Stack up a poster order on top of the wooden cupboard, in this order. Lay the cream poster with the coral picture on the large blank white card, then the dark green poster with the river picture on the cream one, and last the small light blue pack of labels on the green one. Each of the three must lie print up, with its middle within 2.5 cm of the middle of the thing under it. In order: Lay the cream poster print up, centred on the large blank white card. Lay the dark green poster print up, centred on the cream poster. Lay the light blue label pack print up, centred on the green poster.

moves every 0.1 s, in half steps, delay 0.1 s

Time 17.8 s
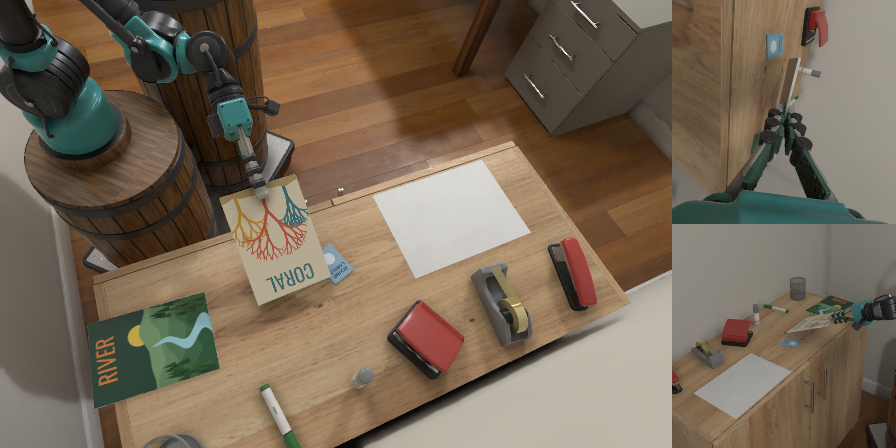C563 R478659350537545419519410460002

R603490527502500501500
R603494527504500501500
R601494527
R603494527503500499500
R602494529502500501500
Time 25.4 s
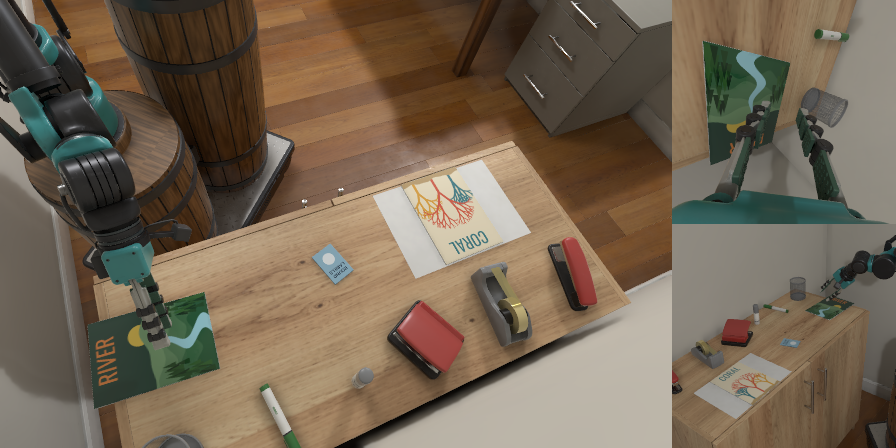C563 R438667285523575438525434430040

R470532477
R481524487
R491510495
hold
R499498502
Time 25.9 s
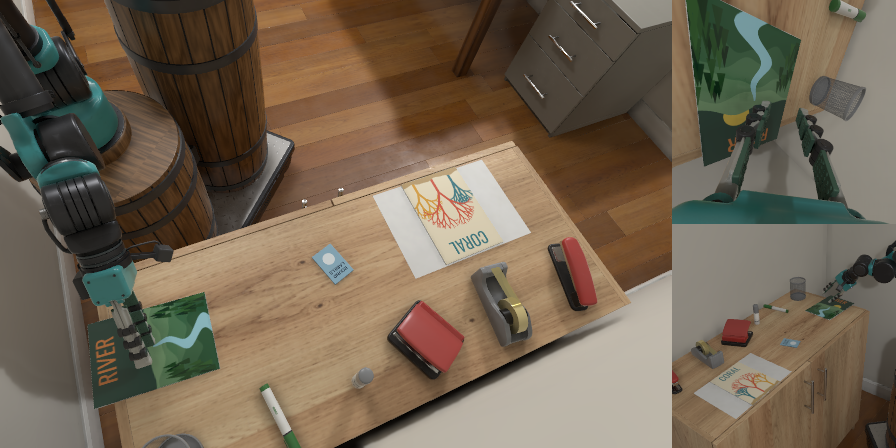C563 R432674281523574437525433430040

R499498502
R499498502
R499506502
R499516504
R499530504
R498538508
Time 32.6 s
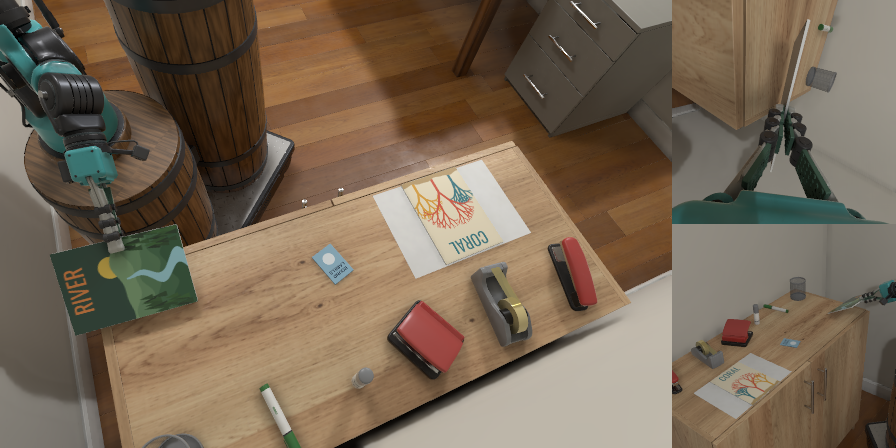C563 R415666324528551419517414452002

R571486521
R592488528
R608492531500498500500
R611496532
R613498533503496499500
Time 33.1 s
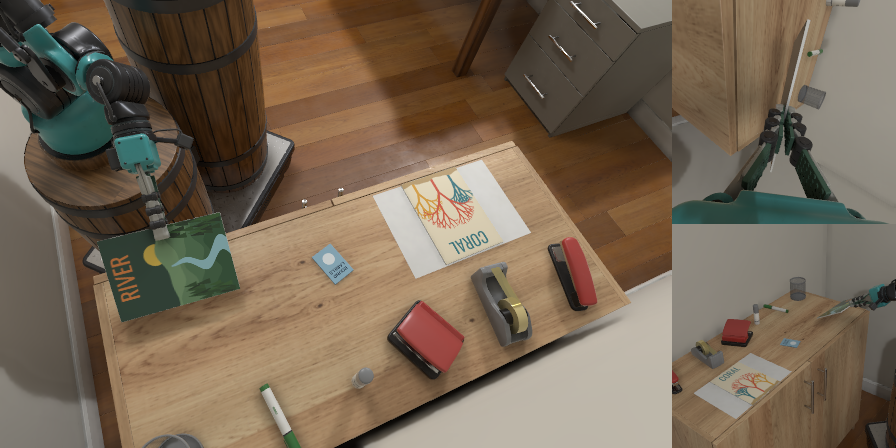C563 R436663330528551419517414452002

R611500532
R611500534500496500500
R611498534
R611498534
R609498534
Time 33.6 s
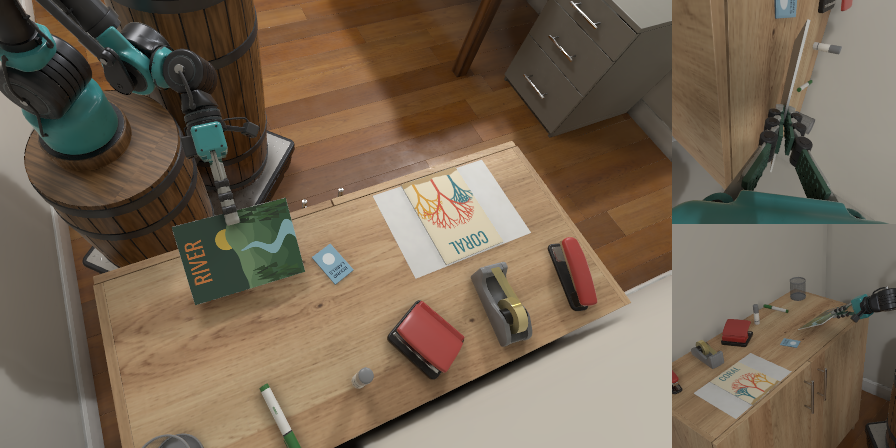C563 R466663339530551419518414452002

R610498532501496498500
R610498532
R609498534
R608498536500498500500
R609498534
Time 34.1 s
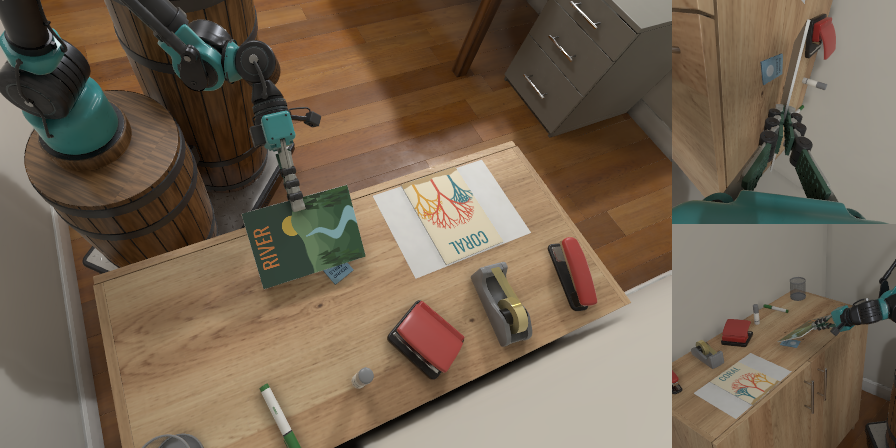C563 R495663348531551420519414452002

R609498534500496500500
R607498533
R606496535
R607496533501496498500
R607498533
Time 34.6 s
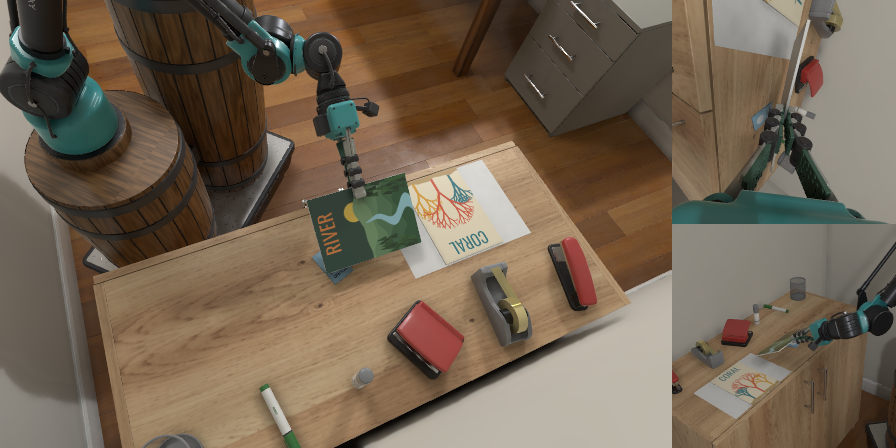C563 R525663357531552420520414452002

R607498533
R609496534
R608496536498496499500
R607498533
R599504530
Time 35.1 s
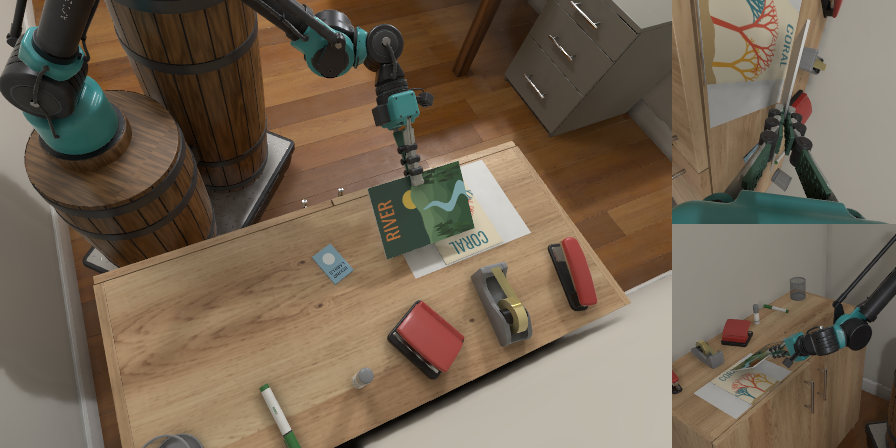C563 R554663365533552421521414453002

R589510529501498498500
R567522522
R544530514
R521524507
R507514504500498500514
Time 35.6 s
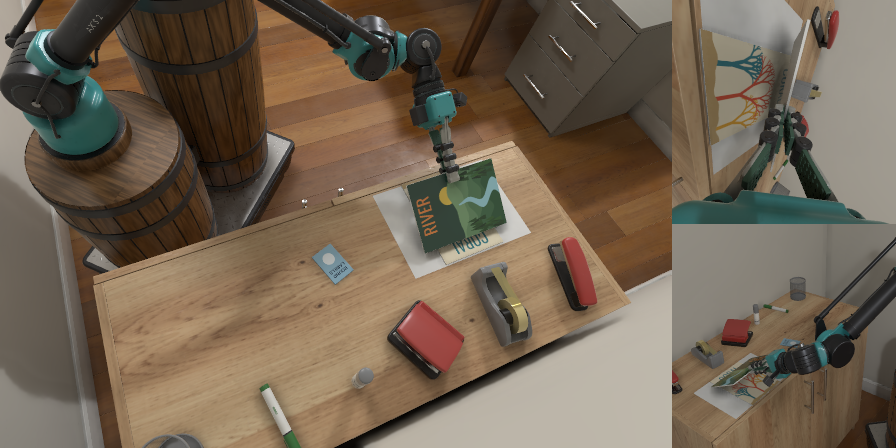C563 R573669371534551421520414453002

R499504502
hold
hold
hold
hold
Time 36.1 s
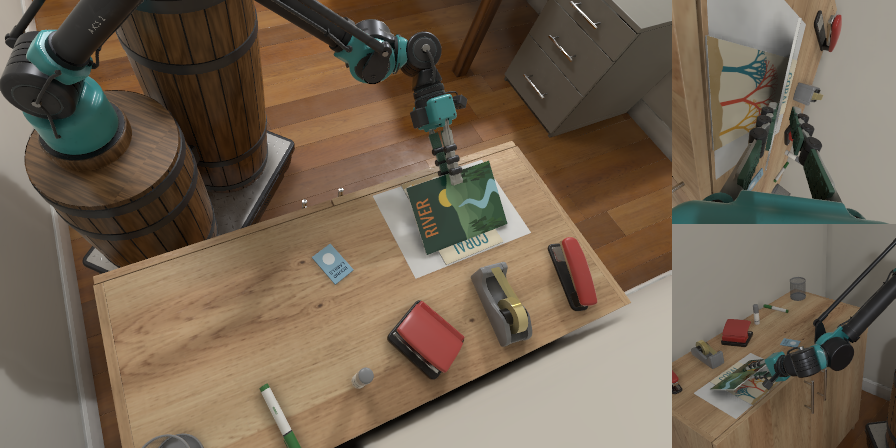C563 R573670371534552421521414453020

R497498501500500500504
R497502501506500502500
R499506504513500504511
R497512503520500509500
R497518503527500513510
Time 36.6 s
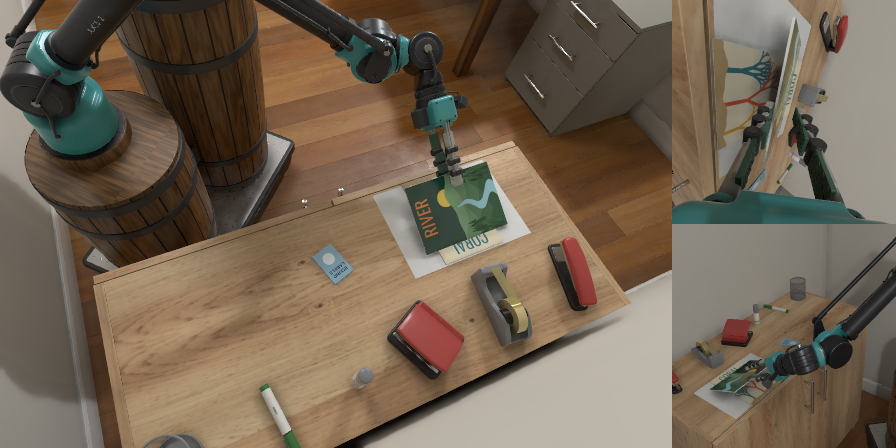C563 R573672372533557425523418448034

R497524503531500514500
R496526505532500512500
R494522513526500511500
R491514520516500508500
R487506527508500502500
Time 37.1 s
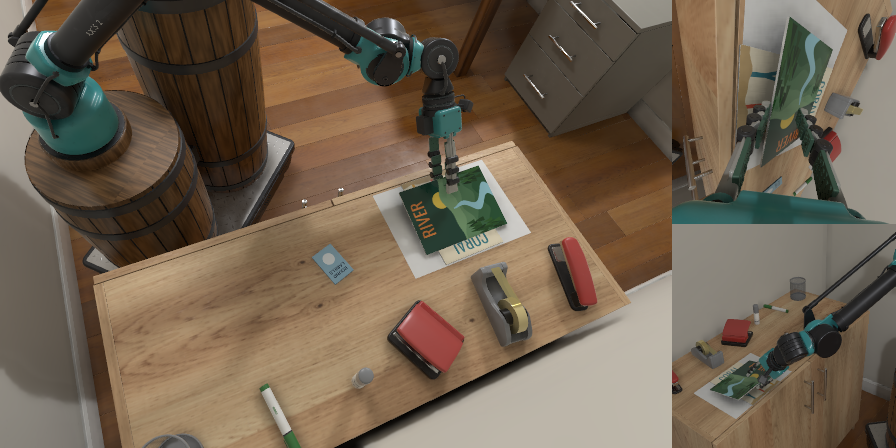C563 R572679373525577442531437429039

R486500529
R487498525
R492498518
hold
hold
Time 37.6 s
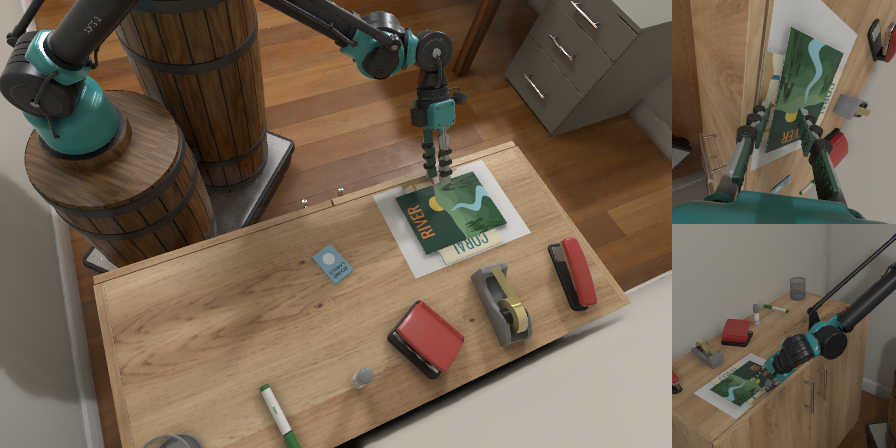C563 R570679379525578443531438428039

hold
R491480495505498504504
R480462485509496505512
R465444472514492509500
R452438459518490510521
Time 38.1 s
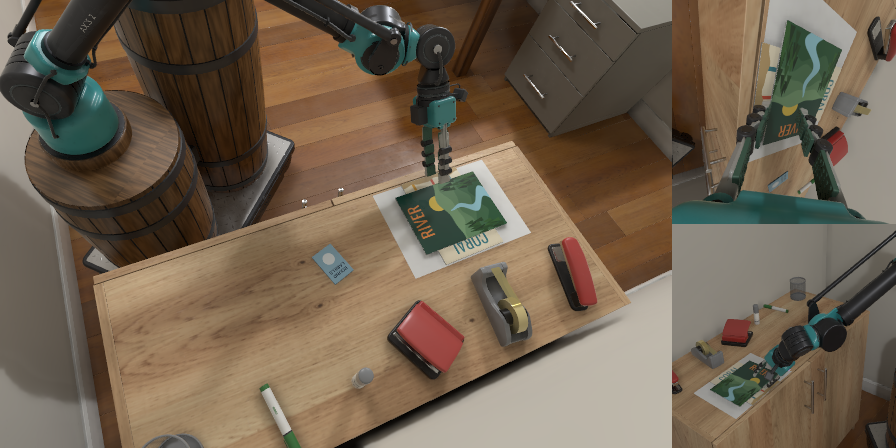C563 R567675377524582447535442426039

R436456443521490513500
R426484431521490513523
R419502425521490513500
R417508426521488513510
R415508426521488513500
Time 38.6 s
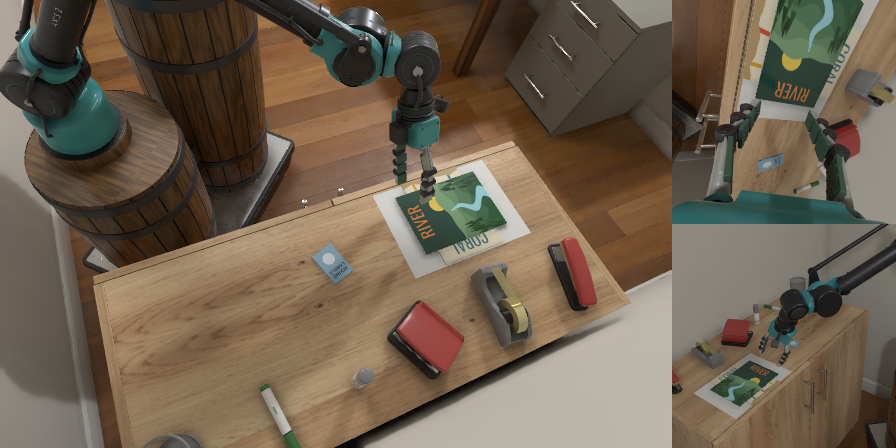C563 R549668360518592466548462421070

R415508426521490513513
R417508426521490513500
R419510427520490515511
R422512430518490514500
R428516436517492512503
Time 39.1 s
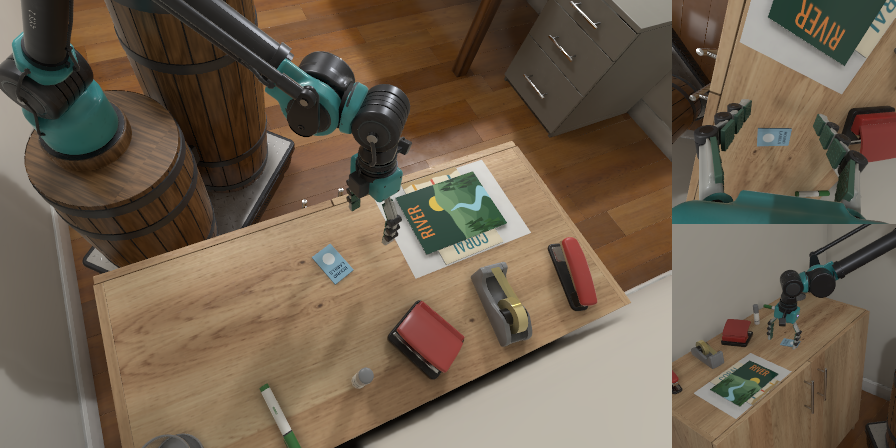C563 R527672340509599486559484421094

R443526450514494509500
R459536464510496508500
R469542473508496507500
R472540476506496506500
R477532482504496506500
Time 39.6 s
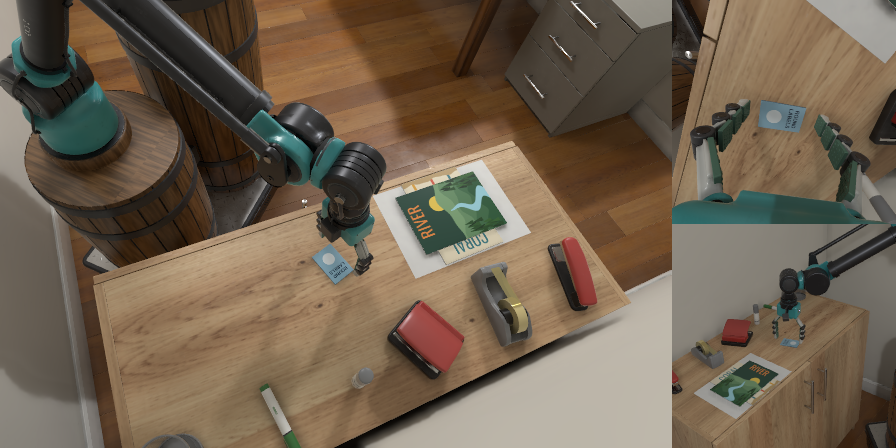C563 R515681329502600498564497424095

R485520489503498503500
R493510496
hold
hold
hold
R497496501
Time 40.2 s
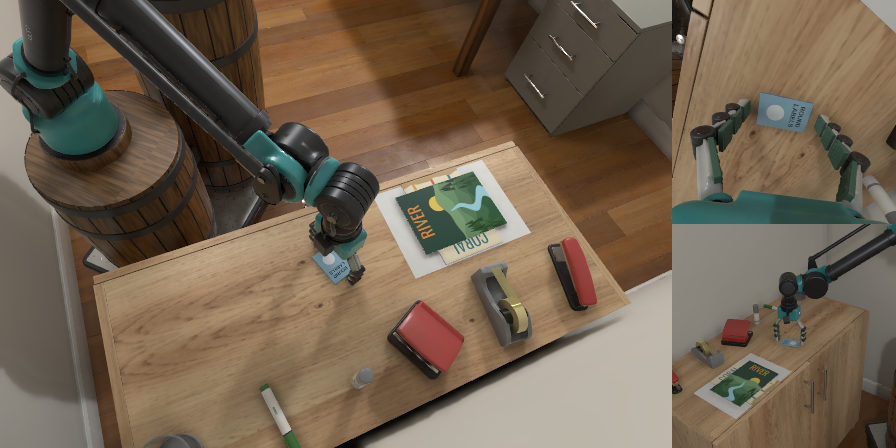C563 R512685326500600500565500424095

hold
R497496501
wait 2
R499498502
R500502500
R500506500
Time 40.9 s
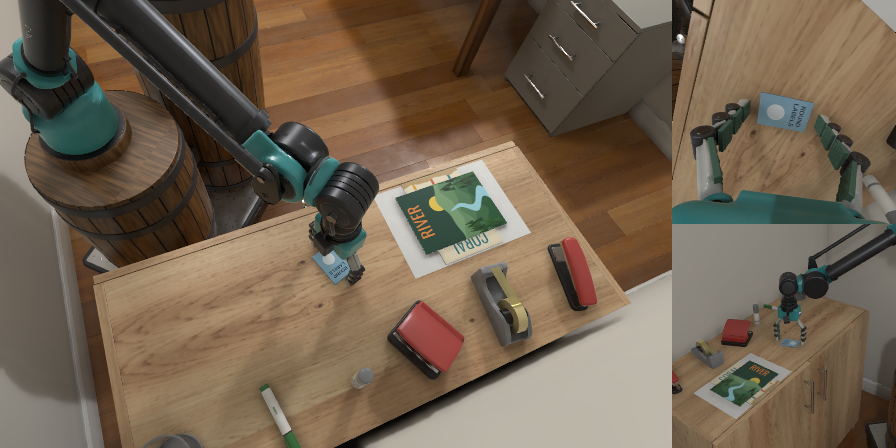C563 R512685326500600500565500424095

R500508500
R499508502
R499506502
R499496502
hold
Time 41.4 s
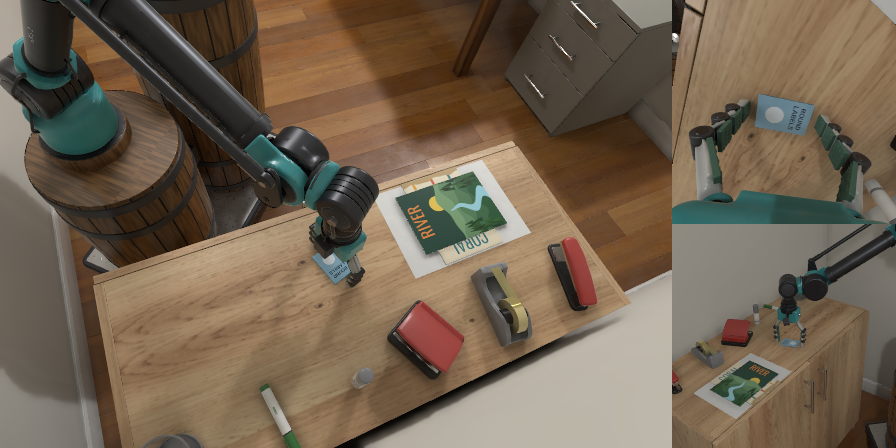C563 R512687326500600500565500424095

R497498501
R497498501
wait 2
R499494502500500500500
R497492501500500500475
hold
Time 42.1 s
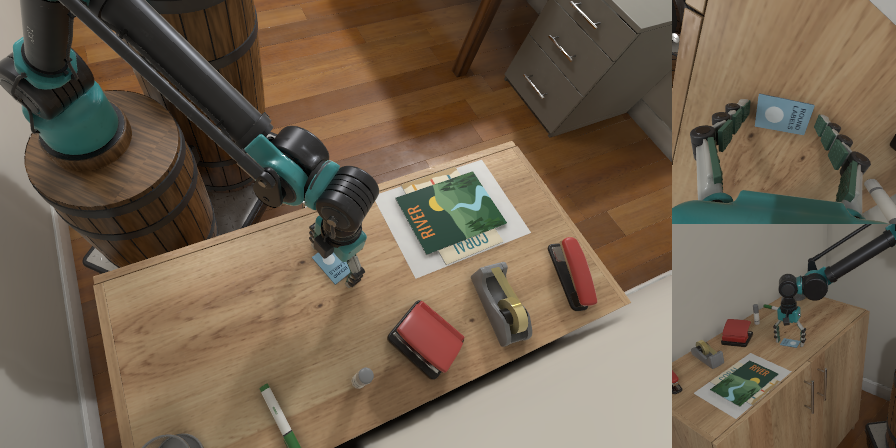C563 R512687326500600500565500424095

hold
hold
R500498500
hold
hold
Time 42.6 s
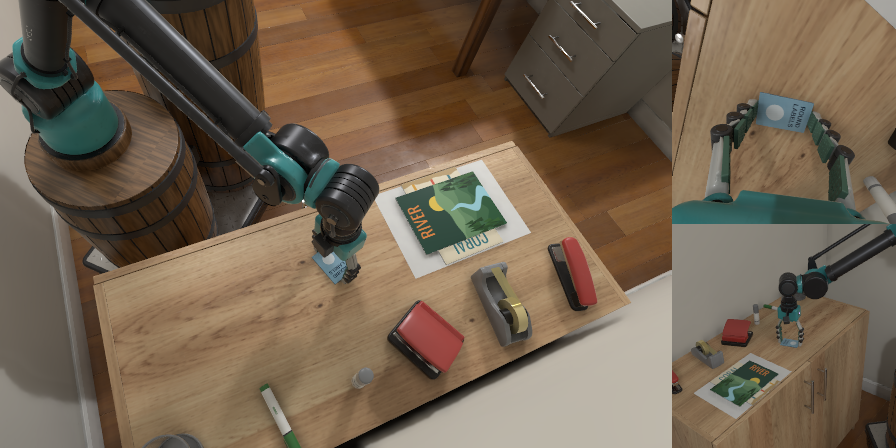C563 R512686326500600500565500424075

R500492500
R500482500
R499468502
R499460502
R499462502
R499470502
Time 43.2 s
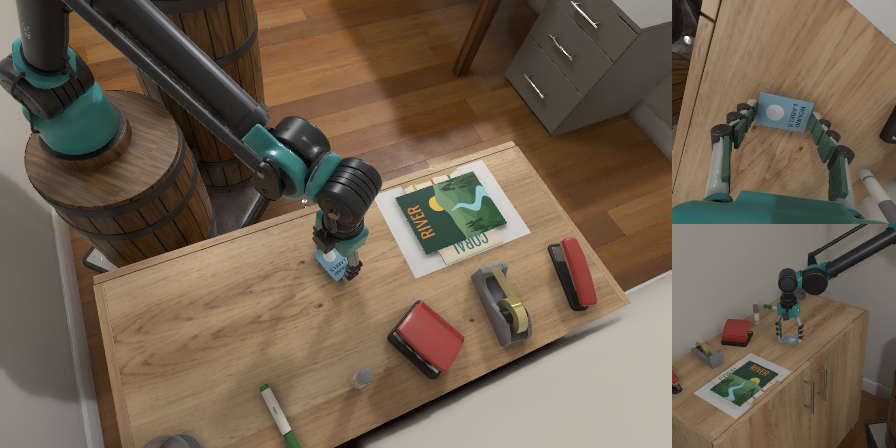C563 R512681326500600500565500424074

R497484501
hold
hold
R499496502
hold
